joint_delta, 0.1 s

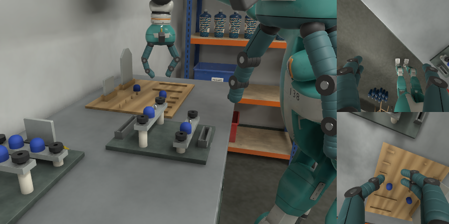R joints 113 100 -98 121 103 -79 59, 391 -361 976, 1 0 -100, 95 -31 1, 34, tips 0 -26 145, 12 25 146, -12 25 146. L joints 133 69 -107 92 -61 84 -47, 508 232 1074, 0 0 -100, 0 -100 0, 126, tips 0 75 145, 12 -74 147, -12 -74 147. Torso joints 451. Base. Camera 736 435 1180, -40 -84 -36, -91 42 2

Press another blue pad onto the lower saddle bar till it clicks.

R464587494506489503353501t500500500i500499500m500500500 L500499500499500500500500 B500500500
